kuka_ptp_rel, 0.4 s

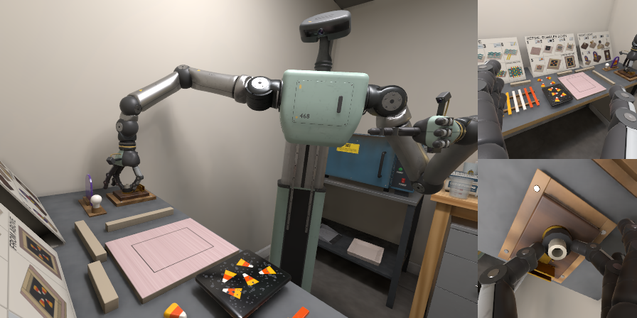R joints 40 106 -77 89 -54 13 167, 236 -709 52, 0 0 -100, 2 -100 0, 29, tips 0 -24 144, 23 78 145, 0 23 146, -23 79 145. L joints -5 32 28 143 -66 13 153, 424 137 346, 47 -88 -7, -88 -47 -5, 126, tips 0 76 145, 23 -74 147, 0 -74 147, -23 -74 147. Torso joints 822. Base. Camera 1000 -163 338, -98 -14 -17, -16 98 8

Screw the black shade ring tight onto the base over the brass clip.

R: PTP_REL {A1 0.01, A2 0.05, A3 -0.18, A4 -0.13, A5 0.30, A6 0.28, A7 -0.15}
R: GRIP(24.5)
R: SET_thumb({thumb_x 0.0, thumb_y -32.5, thumb_z 15.7})
R: SET_middle({middle_x 0.0, middle_y 45.5, middle_z 28.5})
